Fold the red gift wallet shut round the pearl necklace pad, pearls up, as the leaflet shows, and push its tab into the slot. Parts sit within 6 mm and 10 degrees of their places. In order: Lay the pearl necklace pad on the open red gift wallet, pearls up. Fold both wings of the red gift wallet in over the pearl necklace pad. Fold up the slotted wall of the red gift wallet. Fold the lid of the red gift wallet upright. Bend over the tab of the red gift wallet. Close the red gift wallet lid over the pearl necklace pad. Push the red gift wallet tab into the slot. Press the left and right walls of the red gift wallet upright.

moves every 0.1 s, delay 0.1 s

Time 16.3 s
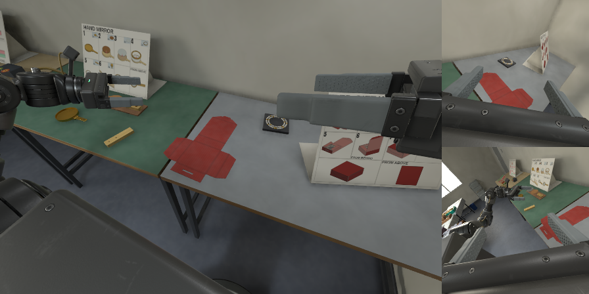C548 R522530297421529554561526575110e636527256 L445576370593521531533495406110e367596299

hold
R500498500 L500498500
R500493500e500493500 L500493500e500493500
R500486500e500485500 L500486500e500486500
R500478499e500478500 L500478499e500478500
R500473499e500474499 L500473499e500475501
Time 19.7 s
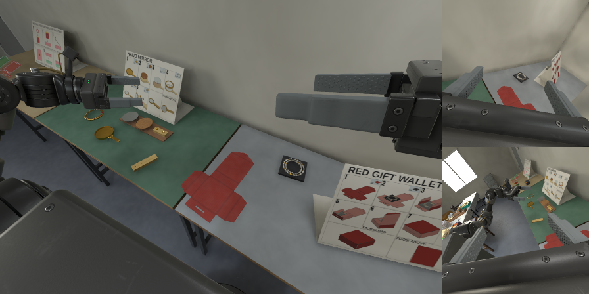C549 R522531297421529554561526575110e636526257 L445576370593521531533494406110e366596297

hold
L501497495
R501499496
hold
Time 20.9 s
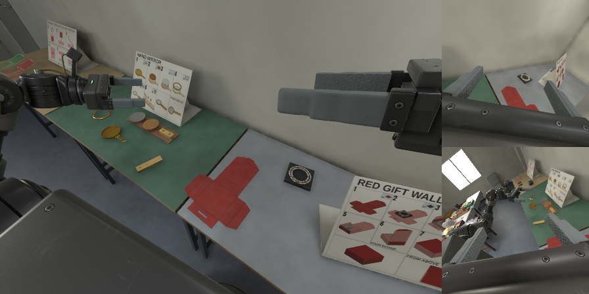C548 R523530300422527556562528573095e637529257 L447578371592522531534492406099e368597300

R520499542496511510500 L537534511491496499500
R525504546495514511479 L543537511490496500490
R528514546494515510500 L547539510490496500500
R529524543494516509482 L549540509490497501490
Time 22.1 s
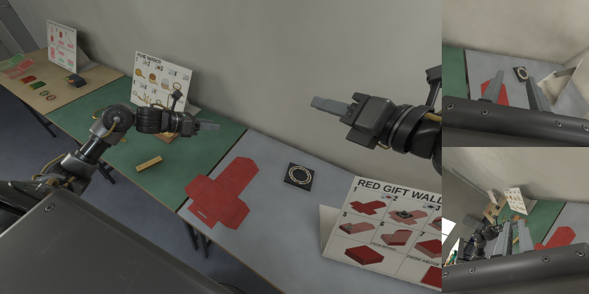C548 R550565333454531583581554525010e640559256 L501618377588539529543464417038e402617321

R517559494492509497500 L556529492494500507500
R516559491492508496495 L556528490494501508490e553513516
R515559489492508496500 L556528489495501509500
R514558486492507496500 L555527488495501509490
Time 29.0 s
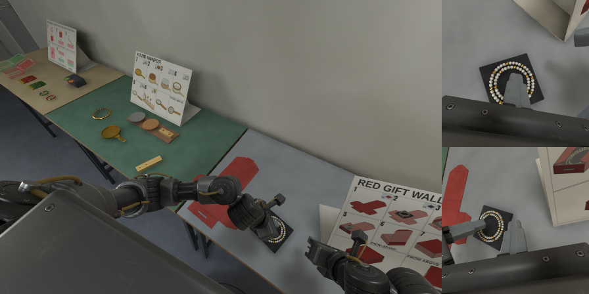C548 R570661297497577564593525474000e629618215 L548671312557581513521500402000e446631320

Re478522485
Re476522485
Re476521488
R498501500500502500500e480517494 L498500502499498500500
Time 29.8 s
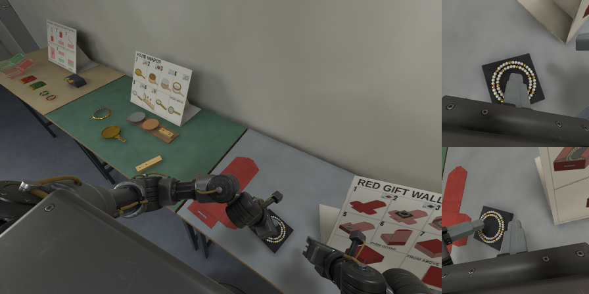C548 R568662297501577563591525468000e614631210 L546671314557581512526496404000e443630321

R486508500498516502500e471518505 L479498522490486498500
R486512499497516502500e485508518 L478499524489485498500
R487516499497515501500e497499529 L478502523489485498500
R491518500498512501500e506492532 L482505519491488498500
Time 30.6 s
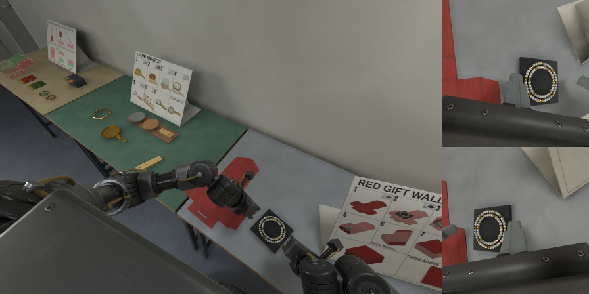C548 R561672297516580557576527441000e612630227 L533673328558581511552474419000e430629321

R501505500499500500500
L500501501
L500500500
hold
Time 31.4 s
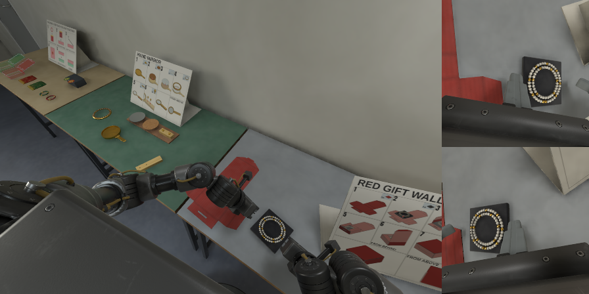C548 R561674297516581557576526441000e612629228 L533674328558581511552474419000e429629320

hold
hold
R498505501 L501505499
R497510503 L502510498
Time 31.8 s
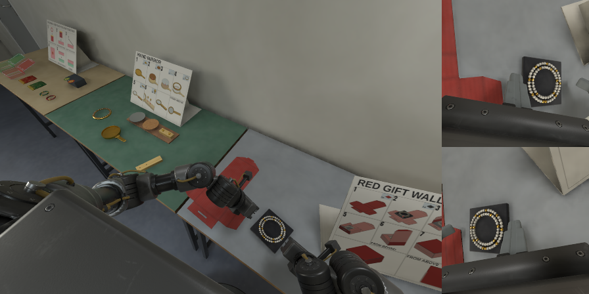C548 R561674297516581557576526441000e613629230 L533674328558581511552474419000e429629320

R496514505 L504514495
R496515506 L505515494
R496513507 L506512493
R495509507 L507507492
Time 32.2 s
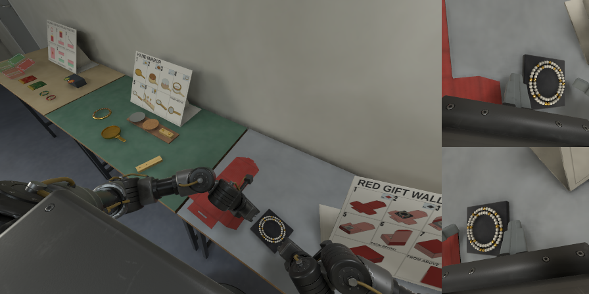C548 R560679299517580557576526441000e617618246 L535679326558581511552473419000e430632317

R494504506 L506503493
R495501504 L505501494
R497501502
hold
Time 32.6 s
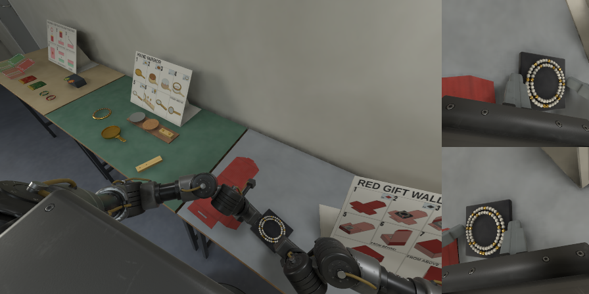C548 R558680301517581557576526441000e615619248 L536681325558581512553474419000e431633316

hold
hold
R498498501 L503498497
R497495502 L502495497
R493491504 L498491499500500499500
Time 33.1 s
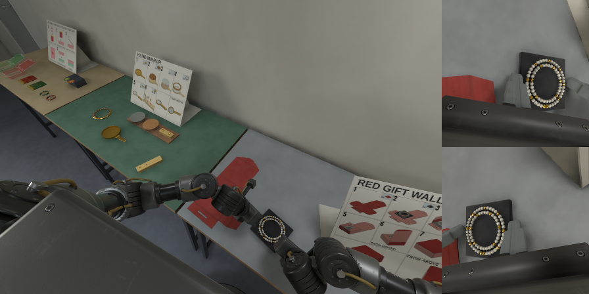C548 R558680301517581556576525440000e614621245 L536680324557581512553474419000e432632316

R487488506501499501500 L491488501
R475488510501498501500 L479489504499499499500
R464490515501497500500 L467492508499498499500
R454494519501496500500 L456496512499497499500
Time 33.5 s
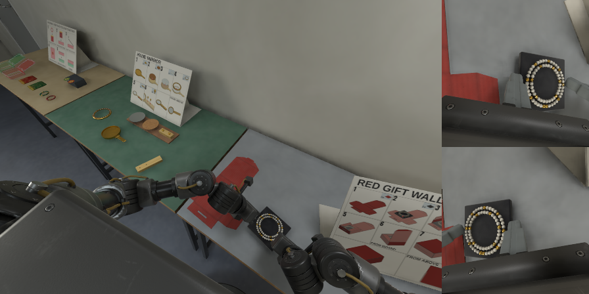C548 R552677303516581556577526441000e603631239 L531677327557581513554475420000e424630318

R448496522501496500500 L450498515499497499500e451486496
R446497524501496501500 L448499517499497499500
R446498525501496501500 L449499518499497499500
R450497529501496501500 L451499521500497499500
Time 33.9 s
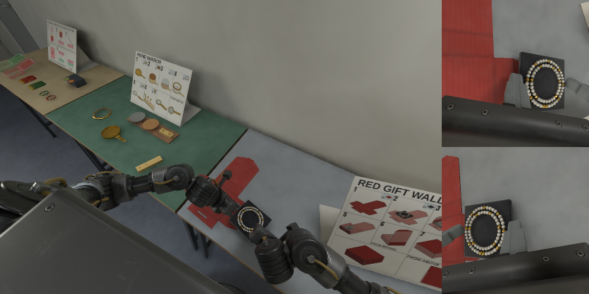C548 R535676311514581557580525445000e589633250 L512676333556581515558474423000e406623317

R453496534501495501500 L454498526500497499500
R456496539500495501500 L458498531499497499500
R459497541500495501500 L461499533499496499500
R465500537501496501500 L467502530499496499500
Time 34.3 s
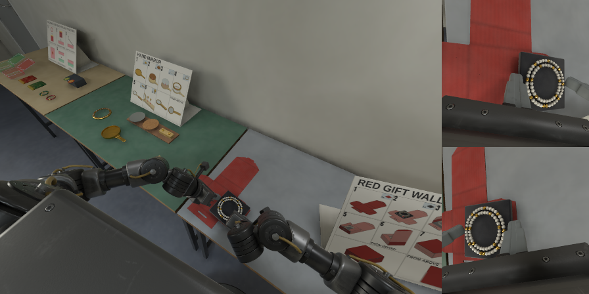C548 R518676323511581558583525449000e576625266 L494676344556581518561474425000e392613317

R473503529501496501500 L475505522
R482505518 L485507513500499500500
R490505510 L494506506
R495503504 L500505500
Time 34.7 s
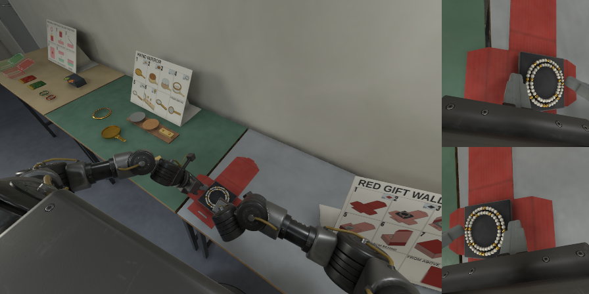C548 R510678333509581558584525452000e571618274 L485678352555581520564474428000e388610316

hold
L503500497499500499500
hold
hold
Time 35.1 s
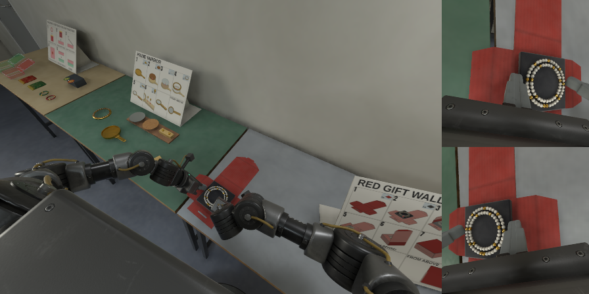C548 R509679333509581558584525452000e570618275 L484679353555581521565475428000e388610316

R495499501501502501500 L502500500499503499500
R492500500501505501500 L501501501499506499500
R490502500500506501500 L501503503499508499500
R491505500500506501500 L501505501500507499500
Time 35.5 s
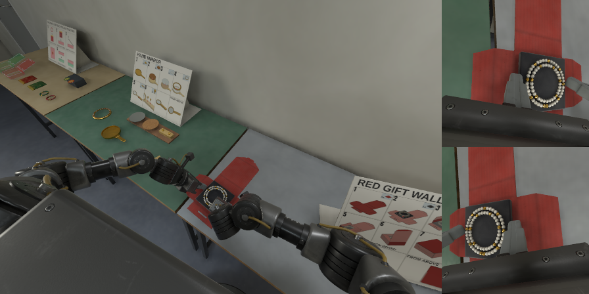C548 R507679333511581558582525448000e567619274 L483679354556581518561474425000e388609317

R494505501 L502506500
R497504500 L503505498
R499505499500498501500 L505504496
R502504499500497501500 L506504494499498500500
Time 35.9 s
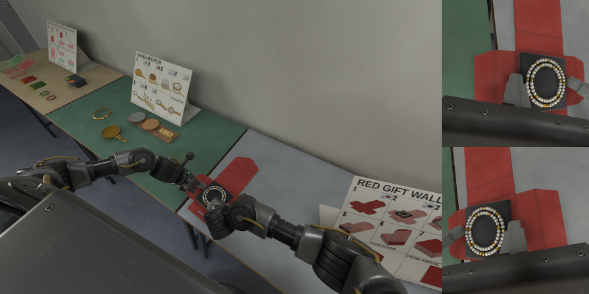C548 R507681334513580558580526446000e566619275 L483680355557581517558475423000e389610318

R507502499500494501500 L510504491499496500500
R514502498500492501500 L513504487499493500500
R520502498500489500500 L517503483499491499500
R524502497500487500500 L520503480499489499500
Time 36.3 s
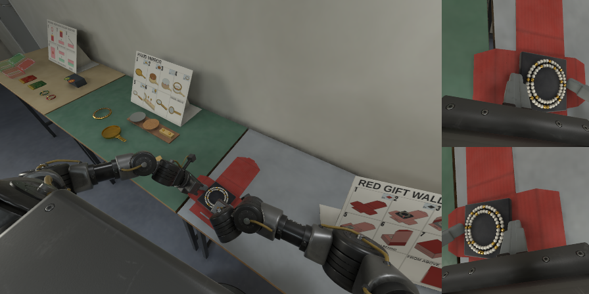C548 R511681332508580559585526453000e574617275 L486680352555581522565475428000e390613315

R526502497499486500500 L522502479498487499500
R526502497499485501500 L522502478498486500500
R526502497500485501500 L523502477499486499500
R525501497500485501500 L523502479499487499500
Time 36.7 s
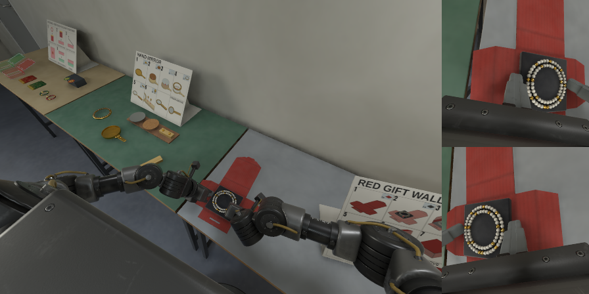C548 R521681330497581559592526469000e589610277 L493680346550581532577475442000e394620310

R521502497500487501500 L521502481499489499500
R516502498500490501500 L517502483498492499500
R510502499500492501500 L513502487499494499500
R507501499 L510502490499496499500
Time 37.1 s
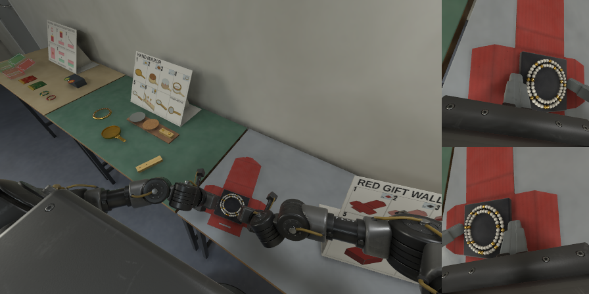C548 R528681329489581558595526482000e599603277 L498681340546581538584475452000e399626305

R502501500500497501500 L507502494
R500501500
hold
hold
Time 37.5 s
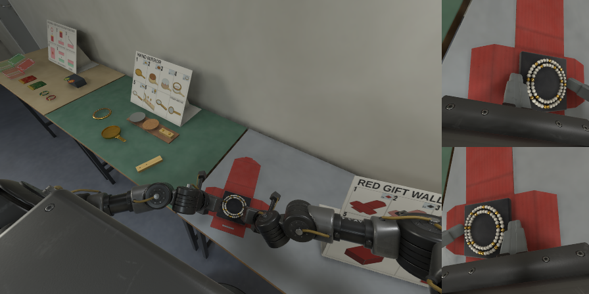C548 R529681329488581558595526484000e601602277 L499681340545581539585475454000e400628304

R498497501e499496503 L504498498
R498494501 L504494498
R498493503500499500500 L504494500
R497496503 L503496502499500499500
R496499503500499501500 L502500501
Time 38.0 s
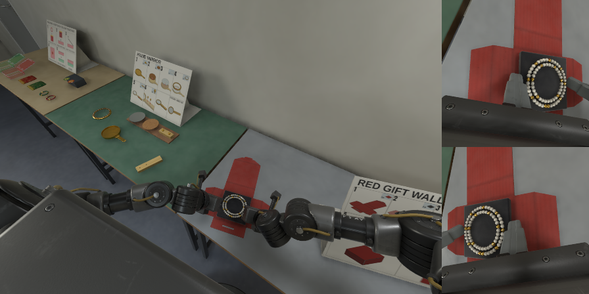C548 R529679329488581558595525484000e600601278 L499679339544581538585475454000e400627305

R496502501 L502502500
R497502501
hold
hold
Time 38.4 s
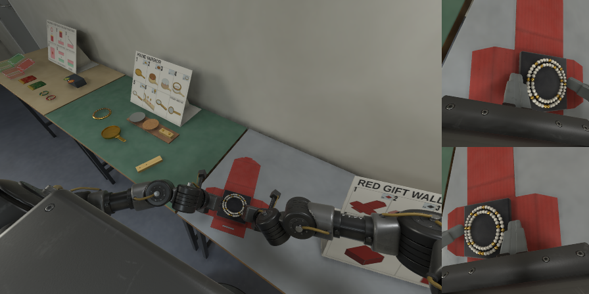C548 R529680330488581557595525484000e600601278 L499680340544581538586474455000e400627305

hold
R499499499 L500500499
R503499498500499500500 L497499500
R510497497500497497500 L490498503502502502500
R518496496499495493500 L483496506504504506500
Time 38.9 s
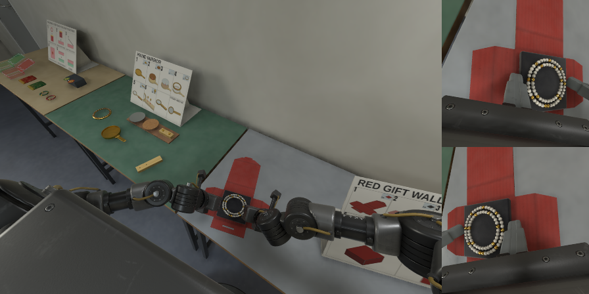C548 R531680329488581557596524486000e601600278 L498680340545581538585475454000e398626305

R524495495499493488500 L478495509506506511500
R528495494498494485500 L474495512508506513500
R534498491498499485500 L467498513507501513500
R537501489498505488500 L462502513506495511500
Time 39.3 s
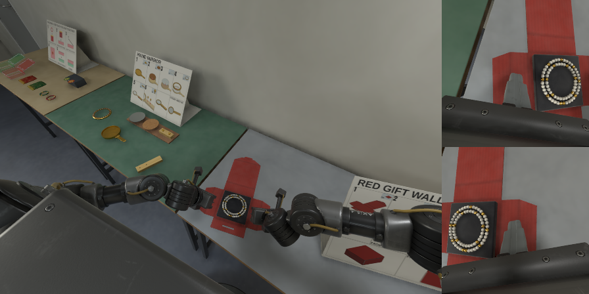C548 R541678327498583555599508492000e604596278 L488678344535583543585492447000e394621308

R531507489499507492500 L468505510504493507500
R522509492499507495500 L479508506502494504500
R511510496 L490509503501496502500
R504508499 L497508502
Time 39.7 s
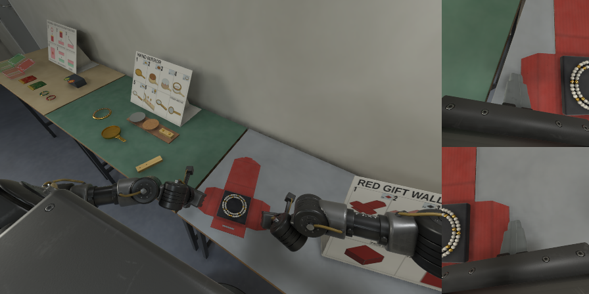C548 R550681324509584554599500484000e605598277 L478681347525584548589500454000e390620307

hold
hold
hold
R496501501 L503501500
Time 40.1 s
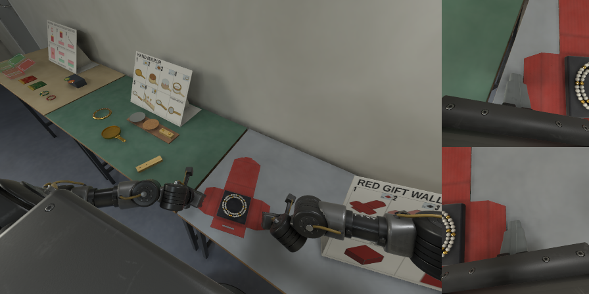C548 R550682324509584554599500484000e605599277 L478681348525584549589500455000e391620307

R493501502 L506500499
R491500503 L509500498
R492500504 L507500499
R496500503 L504499499
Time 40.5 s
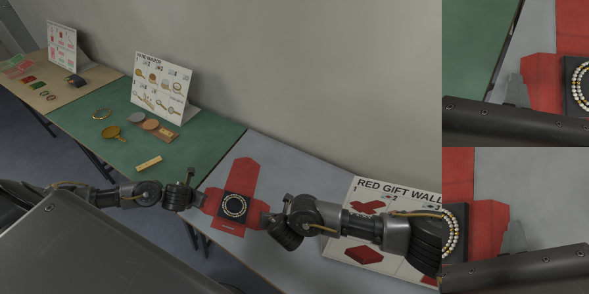C548 R548681325509584553599499484000e603600277 L480681347524584549589501455000e392621306

R497498501 L503498499
R498495500 L503495499
R498492500 L503492500
R497489501 L504489499
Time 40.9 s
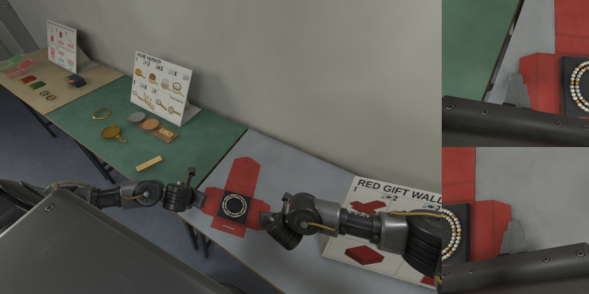C548 R548680325510584553599499484000e603599277 L480680347524584549589501455000e393621307

R496487502 L504488499
R495486502501499501500 L506487498500502499500
R493486502501497501500 L507486498500503499500e508505502
R492486503501494501500 L508486498500506499500
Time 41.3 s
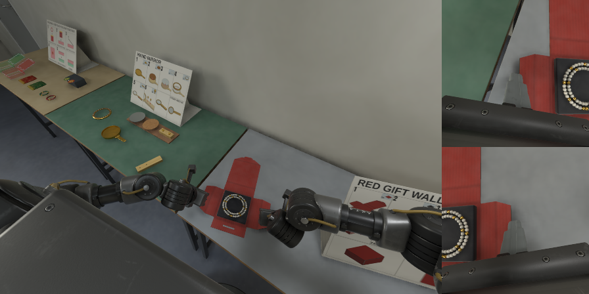C548 R547675325509584554599499485000e602598278 L482675346525584549588501453000e394622308

R490486503501491501500 L509486498500509499500
R489486504502488501500e508483505 L511486497501512498500
R487486504502485501500 L513486497501515498500
R486486505503483501500 L515487496501517498500
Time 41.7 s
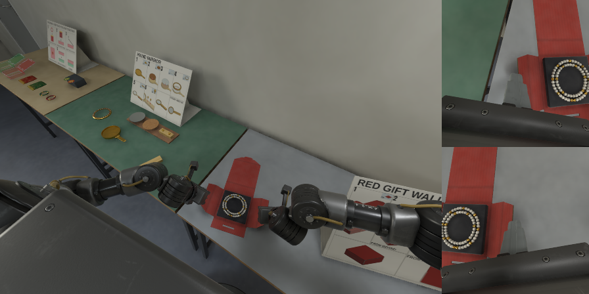C548 R544670327501583556600499499000e605592280 L485670346532583546581501442000e395621311

R484488506503482501500 L516488496501519498500
R484489506503481501500 L517490495501519498500
R483491506502481501500 L518491495501519498500
R482492507502480501500 L519493494502519498500
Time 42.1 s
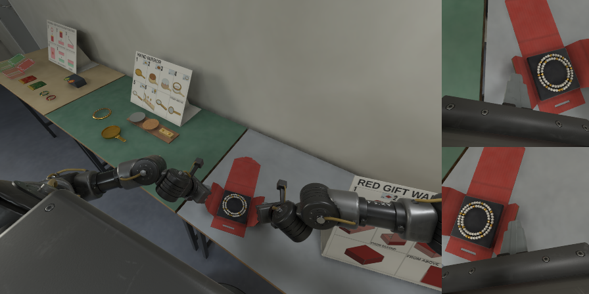C548 R538666329487581557598500522000e609587281 L491665344544581538565500424000e395618315

R481495507502481501500 L519495494501519497500
R481496506503480501500 L519496494501519497500
R481498506503481502500 L519498494501519498500
R482500506502481502500 L519500494501520498500
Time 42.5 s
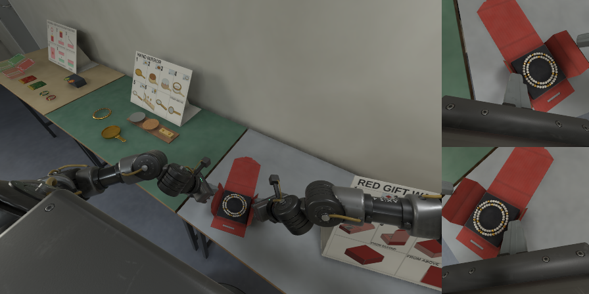C548 R531663331473579555589500545000e610584281 L498663342555579528545500411000e396617317

R482502506502481502500 L519502494501519498500
R482504506502481501500 L518504494500518497500
R483505506502483501500 L517505495500517497500
R485506505503485502500 L516506495501515497500
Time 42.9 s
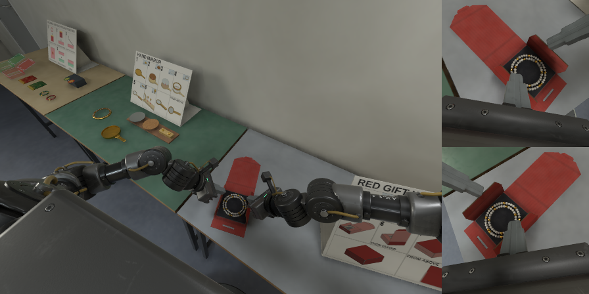C548 R524664333459577549576500565000e609584282 L504664340562577514523499403000e399617319

R487508505503488503500 L514508496501512496500
R488510504503490503500 L513510496501510496500
R490511503502492502500 L511512496501508497500
R492513503502495501500 L508513497500505499500
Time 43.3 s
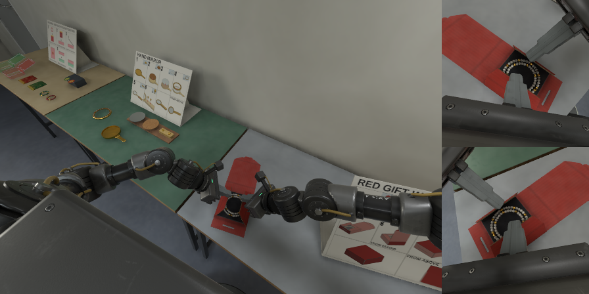C548 R519666335449573545567500575000e607586282 L510666338568573506509500400000e402620319

R495515502 L505515498
R498517501500499500500e492508501 L502516499
R501516500 L499516500
R504512499 L496512501
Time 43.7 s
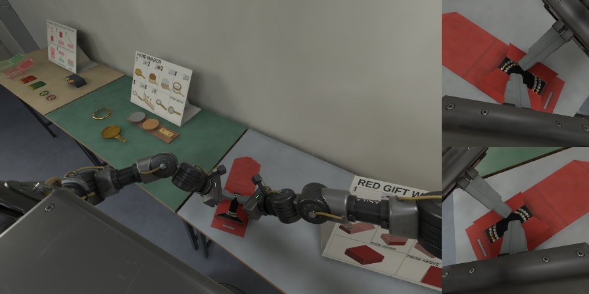C548 R518672335447573544565500576000e604590282 L511672337568573505507500400000e404622317

R507509498 L494508502
R511504496 L490504503
R513502495 L487502505
R515501494 L484501505
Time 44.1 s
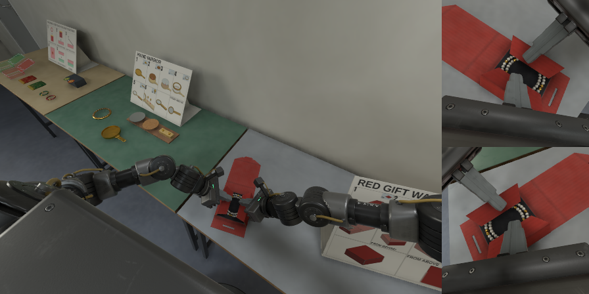C548 R521674334448573544565500576000e607590280 L508674338568573505507500400000e401621316

R515501494 L485501505
R515502495 L485502505
R514504495 L486504505
R512507496 L488507504
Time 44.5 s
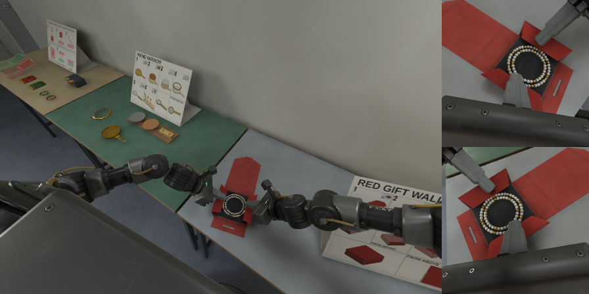C548 R527674332448573544565500576000e611590277 L502674340568573505507500400000e397618315

R510509497 L491509503
R505507498 L495507502
R500503500 L500503500
R492495502 L507495498
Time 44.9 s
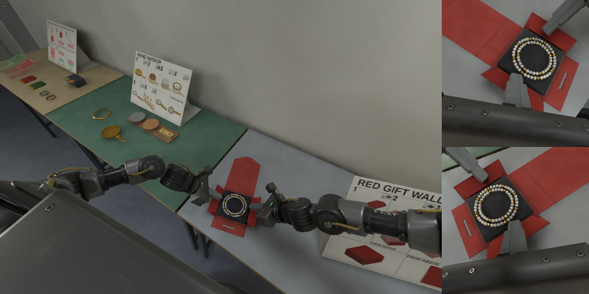C548 R529677332448573544565500576000e612591276 L500677341568573505507500400000e395618314

R487489504 L513489496
R486484505 L514485496
R490483504 L511483496
R498482502 L503483499
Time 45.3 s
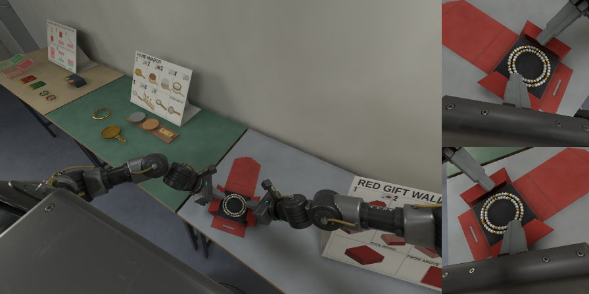C548 R525672333448573544565500576000e610589278 L504672339568573505507500400000e398618316

R504482499 L497482501
R505483498 L495483502
R501484499 L499484500
R499490500 L501490500
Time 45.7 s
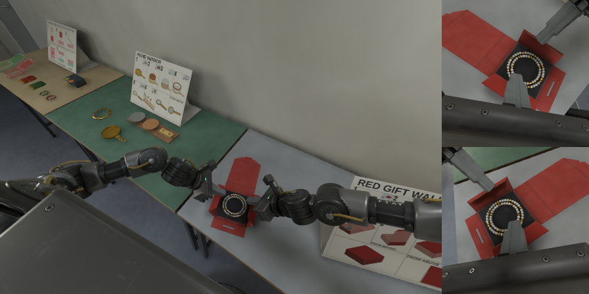C548 R526665333448573544565500576000e613584279 L503665340568573505507500400000e396615319

L501495500
hold
hold
R496500493500499499500 L505500497500502502500
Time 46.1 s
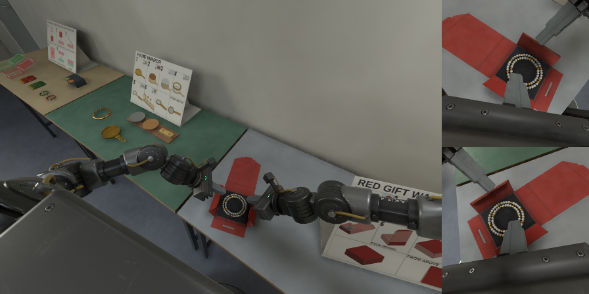C548 R525664333448573544565500576000e613583279 L503664340568573505507500400000e396615319

R491500485499497499500 L512502493500504506500
R483500472499494498500 L521506489500507510500
R479501463498492498500e494498505 L525511487500508513500
R475505456498489497500 L523520489500509513500
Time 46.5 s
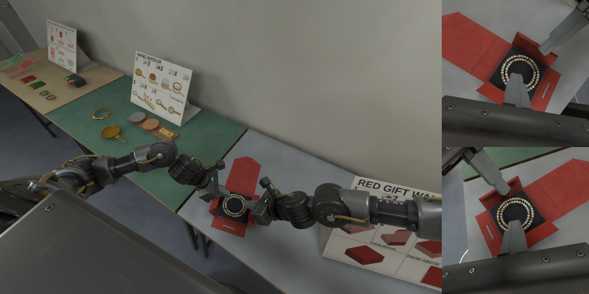C548 R520664324447575540560500580000e612583280 L510666336560580500500500400000e408617326

R474511457498488498500 L517527492500508511500
R473521461499485498500 L510530495
R476528468499484499500 L504525497
R481530477500486500500 L501517499
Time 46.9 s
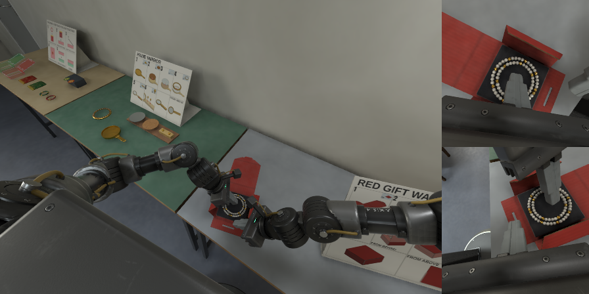C548 R510671309443577528544500590000e606588281 L515676334552586496493500400000e418620327

R487527484500489500500 L500510500501500500500
R493520491
R498515497
R500511500
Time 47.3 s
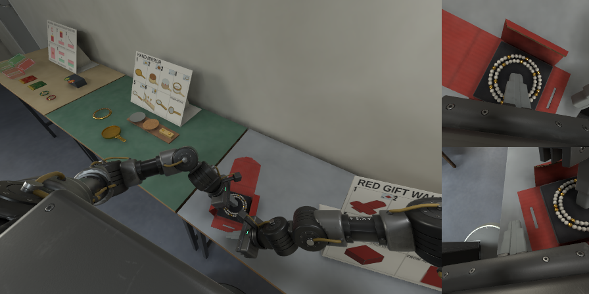C548 R507680305440577523535499594000e603594281 L515678334552585497493501400000e418621327

R501508501
hold
hold
R502502505
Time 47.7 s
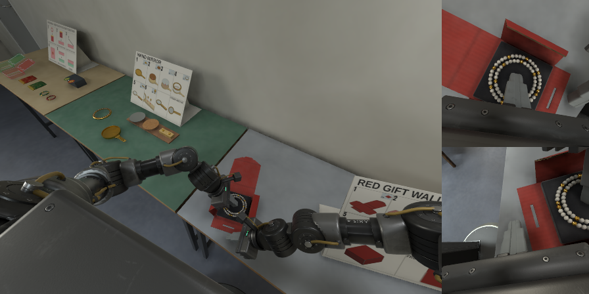C548 R507681305440577523535500594000e603596280 L515678335552585497493501400000e418621327

R503501508
R504501511500500500500
R504501511
R502500507
